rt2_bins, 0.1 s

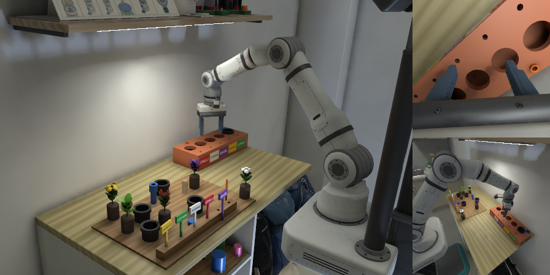R 659 -132 124, -1 -2 -100, 62 79 -2, 69. Base. Camera -216 1119 665, 55 -76 -35, -80 -59 3

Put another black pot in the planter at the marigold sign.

0 125 147 129 129 128 128 94 128 128 128
